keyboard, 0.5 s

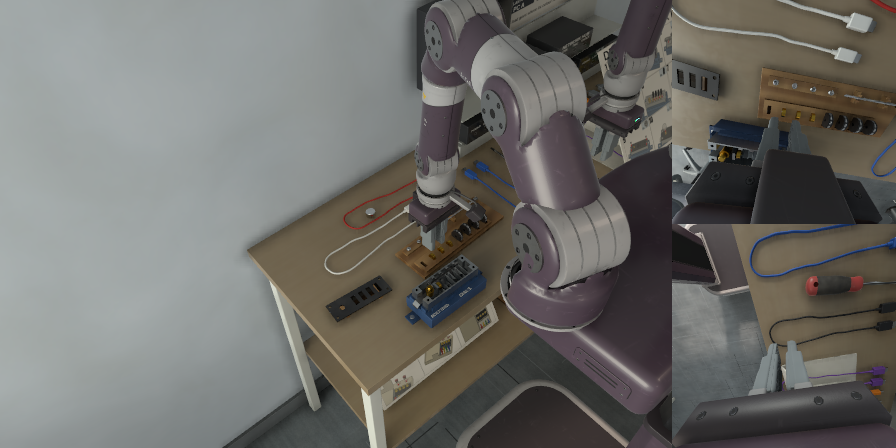R 485 816 920, 0 100 -1, -60 1 80, 12. L 107 867 749, 0 100 0, 78 0 63, 17. Base. Camera 940, -8 73 68, 99 11 0

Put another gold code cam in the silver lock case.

L> f6
